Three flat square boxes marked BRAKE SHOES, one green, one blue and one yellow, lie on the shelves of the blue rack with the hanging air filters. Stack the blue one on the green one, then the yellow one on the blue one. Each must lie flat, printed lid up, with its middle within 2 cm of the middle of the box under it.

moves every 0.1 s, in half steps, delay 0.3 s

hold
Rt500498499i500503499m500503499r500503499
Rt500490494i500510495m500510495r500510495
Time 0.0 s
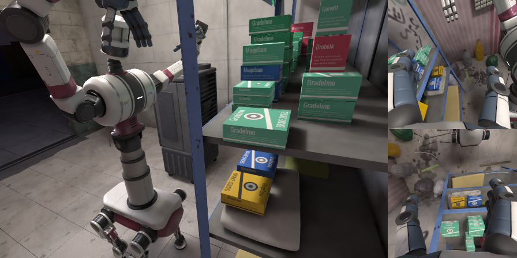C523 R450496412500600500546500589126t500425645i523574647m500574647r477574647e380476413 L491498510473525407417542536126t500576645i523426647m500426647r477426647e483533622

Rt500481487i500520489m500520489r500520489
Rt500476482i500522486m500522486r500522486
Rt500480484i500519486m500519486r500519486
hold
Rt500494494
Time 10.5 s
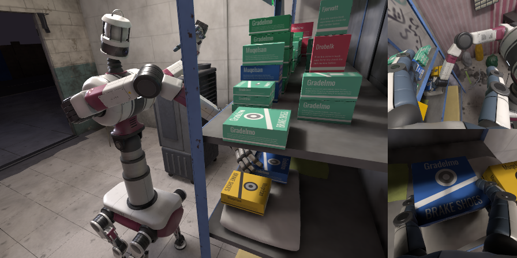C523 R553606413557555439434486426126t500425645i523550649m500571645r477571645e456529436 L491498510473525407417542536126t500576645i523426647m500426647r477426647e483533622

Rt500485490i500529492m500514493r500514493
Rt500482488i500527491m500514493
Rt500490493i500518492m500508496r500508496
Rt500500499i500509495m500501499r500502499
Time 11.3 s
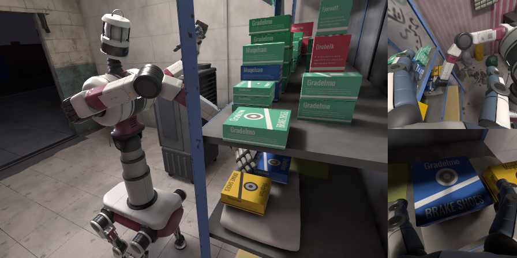C523 R553607413557555439434486426126t500409635i523584641m500588639r477587639e456529436 L491498510473525407417542536126t500576645i523426647m500426647r477426647e483533622

R504500501
R509502499500502500500
R511502498500504500500
R513502499
R511502500500502500500
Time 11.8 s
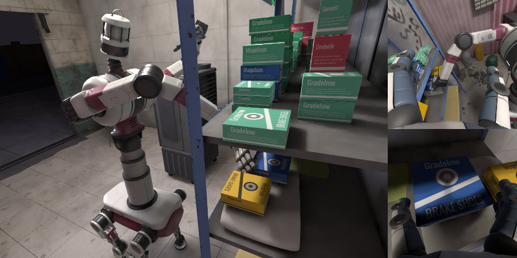C523 R553607413557555439434486426126t500412637i523585639m500586639r477586639e456529436 L491498510473525407417542536126t500576645i523426647m500426647r477426647e483533622

hold
hold
hold
Rt500510506i500492505m500492505r500493505
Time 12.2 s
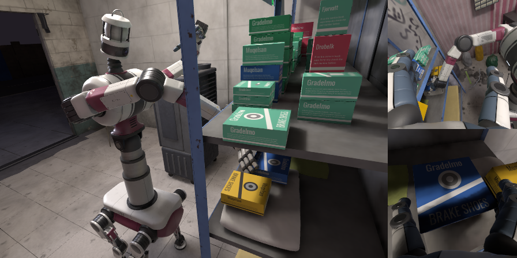C523 R556607412555555438432486428126t500412638i523586639m500586639r477586639e457533437 L491498510473525407417542536126t500576645i523426647m500426647r477426647e483533622

Rt500513507i500489507m500488507r500490507
Rt500513506i500489506m500489507r500496503
Rt500510503i500489503m500503498r500503497
Rt500495498i500489502
Ri500487501r500504497
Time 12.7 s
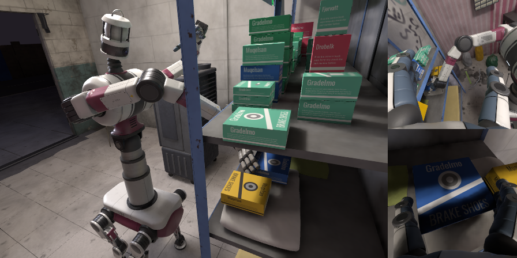C523 R556607412555555438432486428126t500418641i523580643m500581642r477583642e457533437 L491498510473525407417542536126t500576645i523426647m500426647r477426647e483533622

Rt500495498i500498501m500497502r500499501
Rt500505502i500499501m500492504r500494504
Rt500508503i500499501m500491505r500493504
Rt500507503r500494503
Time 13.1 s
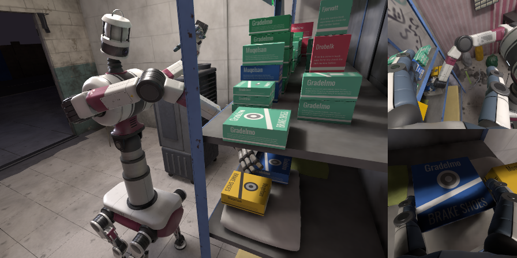C523 R556607412555555438432486428126t500420643i523566647m500583641r477585639e457533437 L491498510473525407417542536126t500576645i523426647m500426647r477426647e483533622

Rt500506503i500497501m500494503r500496502
Rt500505502i500497500m500493503r500496502
Rt500507503i500496500m500492503r500495502
Rt500510504i500494500m500489505r500493504
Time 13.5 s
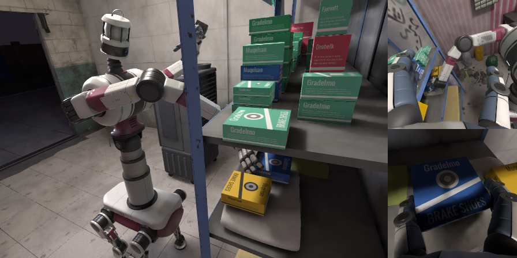C523 R556607412555555438432486428126t500425644i523564648m500579644r477579643e457533437 L491498510473525407417542536126t500576645i523426647m500426647r477426647e483533622

Rt500511504i500495500m500489505r500492504
Rt500512504i500496500m500489505r500492504
Rt500513504i500496500m500487504r500490504
Rt500514505i500496500m500486504r500489504
R503498499t500515505i500496500
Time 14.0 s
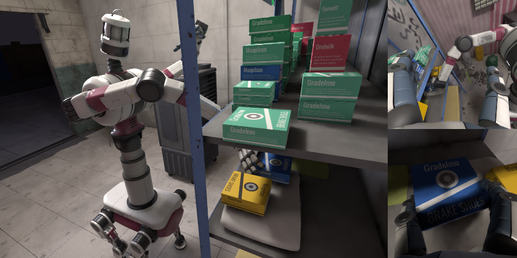C523 R556607412555555437432486428126t500427646i523556648m500577645r477577645e457533437 L491498510473525407417542536126t500576645i523426647m500426647r477426647e483533622

R503492499t500517505m500487504r500489504
R499484502
R493474506t500518504i500498500m500486504r500487504
R491476507t500519505r500487505
R494484504
Rt500521505i500498500m500485505r500486505
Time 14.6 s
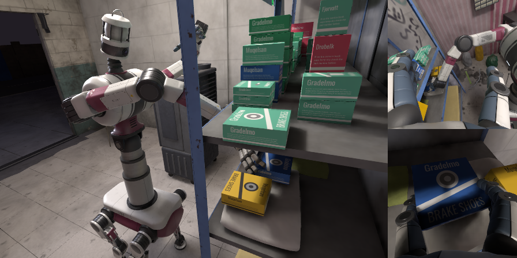C523 R556606412555556438432486428126t500428646i523552648m500575645r477577645e457532437 L491498509473525407417542536126t500576645i523426647m500426647r477426647e483533622

R500498500
Rt500523505i500497500r500484505
R497498501t500523505m500484505
R494498504498494499500
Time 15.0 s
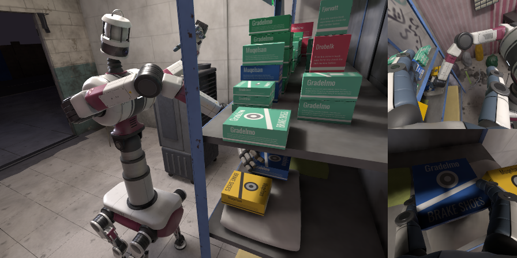C523 R555603413555556438432486428126t500428646i523550648m500574646r477576645e456529437 L491498510473525407417542536126t500576645i523426647m500426647r477426647e483533622

R487498506496486499500
R478496509496480499500
R470496512498476499500e478454484
R467498515500474500500e477456477
